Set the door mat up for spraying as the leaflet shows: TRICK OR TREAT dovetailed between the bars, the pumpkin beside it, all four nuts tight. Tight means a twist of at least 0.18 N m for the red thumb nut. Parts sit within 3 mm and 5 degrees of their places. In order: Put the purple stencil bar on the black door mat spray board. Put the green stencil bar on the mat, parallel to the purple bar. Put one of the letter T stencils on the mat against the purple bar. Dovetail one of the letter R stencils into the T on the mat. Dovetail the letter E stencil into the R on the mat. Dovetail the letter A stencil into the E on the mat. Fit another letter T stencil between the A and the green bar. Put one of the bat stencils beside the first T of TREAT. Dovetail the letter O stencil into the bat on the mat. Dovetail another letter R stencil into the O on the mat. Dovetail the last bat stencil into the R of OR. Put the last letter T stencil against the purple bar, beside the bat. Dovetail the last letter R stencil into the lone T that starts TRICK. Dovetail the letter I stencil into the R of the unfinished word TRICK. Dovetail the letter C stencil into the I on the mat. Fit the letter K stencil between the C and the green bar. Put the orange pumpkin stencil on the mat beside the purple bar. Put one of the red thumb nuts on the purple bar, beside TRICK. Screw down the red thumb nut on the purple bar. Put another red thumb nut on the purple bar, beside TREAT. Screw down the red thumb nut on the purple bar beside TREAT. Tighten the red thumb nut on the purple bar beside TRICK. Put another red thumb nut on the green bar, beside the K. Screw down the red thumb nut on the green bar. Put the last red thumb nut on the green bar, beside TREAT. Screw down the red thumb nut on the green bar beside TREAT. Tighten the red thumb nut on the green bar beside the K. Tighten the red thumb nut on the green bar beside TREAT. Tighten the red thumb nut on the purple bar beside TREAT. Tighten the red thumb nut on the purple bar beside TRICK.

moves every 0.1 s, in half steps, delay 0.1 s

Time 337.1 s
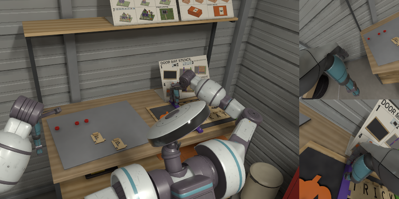C532 R555739636503600493468508594028t521532653i530583654m505580653e647709544 L390677447500600500566500425119t521514652i530370654m506370654e379700347

R466508514m501507502
R473508526m500508502
R488508533m500508503
R499504533m500507502
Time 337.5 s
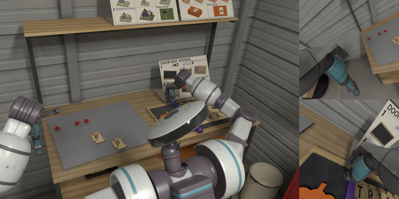C532 R546740639503600492467508594030t521532653i530583655m506583654e640710548 L389677447500600500566500425119t521514652i530370654m506370654e379700347

R513500529m500504501
R522500521
R527500514m499499500
R527500509m499497500
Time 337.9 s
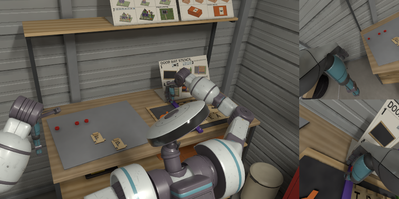C532 R549740644503600492467509594033t521532653i530583655m507589656e639710549 L389677447500600500566500425119t521514652i530370654m506370654e379700347

R527500509m499496499
R527500509m500496499
R530500507m500497499
R533500501i499497499
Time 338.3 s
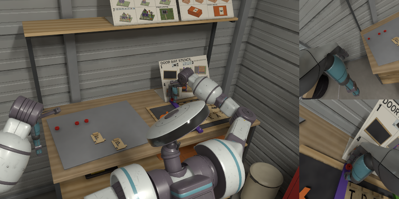C532 R554740646503600492467508594033t521532653i530586655m506586655e641710547 L389677447500600500566500425119t521514652i530370654m506370654e379700347

R533502489i499495499
R526502477i499493499e530490484
R513500468i500492499
R500500462i500491498
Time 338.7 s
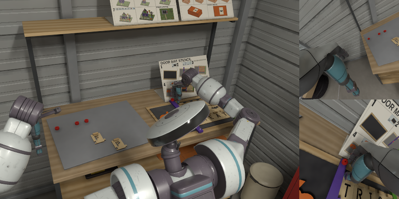C532 R561740645503600492467508594033t521532653i529588655m506584655e646709545 L389677447500600500566500425119t521514652i530370654m506370654e379700347

R488500465
R476502472i501496499
R472502484i501500500
R471502492i500503501
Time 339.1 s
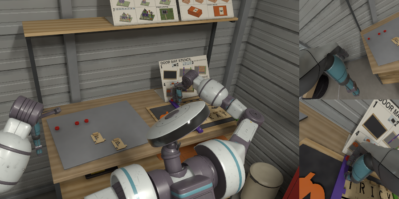C532 R559740638503600493467508594029t521532653i529579653m506584655e649709542 L389677447500600500566500425119t521514652i530370654m506370654e379700347

R473500491i500504501
R469502488
R464506491
R462506500i500501500m501505501
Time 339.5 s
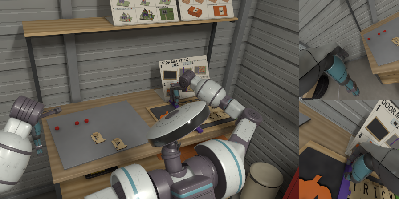C532 R554739635503600493468508594028t521532653i530583654m505579653e646709545 L390677447500600500566500425119t521514652i530370654m506370654e379700347

R466508514m501507502
R473508526m501508502
R488506531
R499504533m500507502
